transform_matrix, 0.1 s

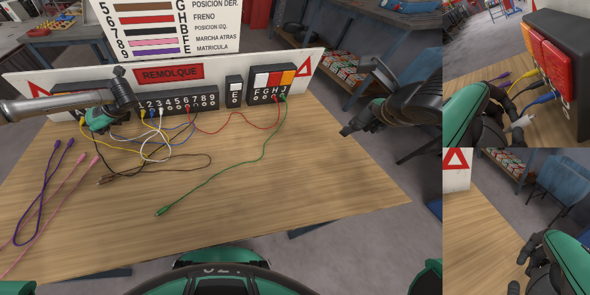R 437 -345 138, 20 16 -97, 64 -77 0, 13, tips 17 27 106, 18 67 108, 6 43 74, -10 40 66, -22 39 60. L 536 397 50, 30 20 -93, 24 -96 -13, 1, tips 19 -35 106, 20 -56 108, 7 -46 62, -10 -43 55, -22 -42 50. Base. Head 0 46. Camera 128 0 451, 61 0 -79, 0 -100 0
right matrix: 0.741 0.641 0.200 0.437 0.619 -0.768 0.164 -0.345 0.259 0.002 -0.966 0.138; gripper: 0.013; thumb: 0.017 0.027 0.106; index: 0.018 0.067 0.108; middle: 0.006 0.043 0.074; ring: -0.010 0.040 0.066; little: -0.022 0.039 0.060
left matrix: 0.921 0.242 0.305 0.536 0.185 -0.962 0.203 0.397 0.342 -0.131 -0.931 0.050; gripper: 0.001; thumb: 0.019 -0.035 0.106; index: 0.020 -0.056 0.108; middle: 0.007 -0.046 0.062; ring: -0.010 -0.043 0.055; little: -0.022 -0.042 0.050
base: 0.000 0.000 0.000
head: 0.000 0.799

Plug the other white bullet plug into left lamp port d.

right matrix: 0.742 0.639 0.200 0.436 0.618 -0.769 0.163 -0.345 0.258 0.002 -0.966 0.138; thumb: 0.016 0.027 0.106; little: -0.021 0.039 0.060
left matrix: 0.923 0.242 0.300 0.536 0.186 -0.961 0.204 0.396 0.338 -0.132 -0.932 0.050; gripper: 0.000; thumb: 0.021 -0.046 0.101; index: 0.021 -0.044 0.101; middle: 0.007 -0.046 0.063; ring: -0.010 -0.044 0.056; little: -0.022 -0.042 0.051
